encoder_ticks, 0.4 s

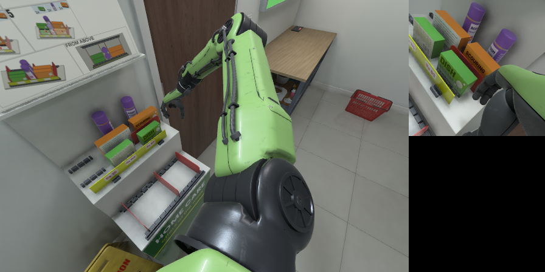R joints -53 117 71 34 107, 486 -526 1086, -10 7 -99, 96 27 -7, 56, tips 15 11 124, 24 82 125, 6 82 125, -10 41 66. Torso joints 846. Base. Head -62 48. Camera 87 -70 1599, 32 -59 -74, -88 -47 0
1449,3375,2852,2430,3265,56,15,11,124,24,82,125,6,82,125,-10,41,66,846,0,0,2048,1343,2594

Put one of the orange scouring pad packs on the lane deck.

1414,3526,2825,2316,3605,55,15,12,124,24,82,125,6,83,125,-10,41,65,846,0,0,2048,1345,2594
